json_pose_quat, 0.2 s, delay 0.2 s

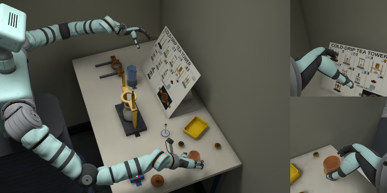R 692 -426 830, 60 46 -65, 61 -80 0, 67, tips 13 0 104, 18 79 105, 4 80 105. L 679 174 1039, 45 -62 -64, -81 -59 0, 81, tips 13 11 103, 18 -89 104, 3 -89 105. Base. Camera 272 -1002 2012, 22 63 -75, 94 -34 -1
{"right": {"position": [0.692, -0.426, 0.830], "rotation": [0.135, -0.861, -0.290, -0.395], "gripper": 0.067, "thumb": [0.013, 0.000, 0.104], "index": [0.018, 0.079, 0.105], "middle": [0.004, 0.080, 0.105]}, "left": {"position": [0.679, 0.174, 1.039], "rotation": [0.192, 0.807, -0.412, 0.378], "gripper": 0.081, "thumb": [0.013, 0.011, 0.103], "index": [0.018, -0.089, 0.104], "middle": [0.003, -0.089, 0.105]}, "base": [0.000, 0.000, 0.000]}

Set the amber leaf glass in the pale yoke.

{"right": {"position": [0.698, -0.422, 0.822], "rotation": [0.134, -0.862, -0.289, -0.395], "gripper": 0.052, "thumb": [0.013, 0.008, 0.105], "index": [0.018, 0.071, 0.105], "middle": [0.004, 0.071, 0.105]}, "left": {"position": [0.678, 0.174, 1.039]}}
